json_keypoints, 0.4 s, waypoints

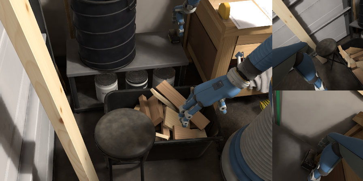R 394 -951 114, 0 -1 -100, 0 -100 1, 142, tips 27 -9 198, 37 159 200, 7 159 200, -22 160 194. L 571 45 343, 0 0 -100, -100 0 0, 154, tips 26 17 196, 37 -167 198, 7 -168 200, -22 -169 194. Camera 991 822 1318, -11 -69 -71, -99 16 0
{"right": {"points": [393.5, -950.8, 234.5, 394.1, -870.5, 114.0, 393.3, -1032.3, 114.9], "thumb": [26.8, -8.8, 197.9], "index": [37.0, 159.0, 200.0], "middle": [7.1, 158.7, 199.5], "ring": [-21.9, 159.7, 193.6]}, "left": {"points": [571.8, 45.4, 463.1, 484.4, 45.2, 343.6, 658.0, 45.0, 342.7], "thumb": [26.5, 17.3, 196.4], "index": [37.1, -167.1, 198.5], "middle": [7.1, -167.8, 199.5], "ring": [-22.0, -168.6, 193.7]}}

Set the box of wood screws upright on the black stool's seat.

{"right": {"points": [398.8, -958.9, 205.8, 399.5, -883.9, 85.4, 398.7, -1035.1, 86.2], "thumb": [26.8, -2.8, 197.9], "index": [37.0, 155.0, 200.0], "middle": [7.1, 153.7, 199.5], "ring": [-21.9, 154.7, 193.6]}, "left": {"points": [571.4, 45.2, 463.2, 484.2, 45.1, 343.5, 657.8, 45.0, 342.9]}}
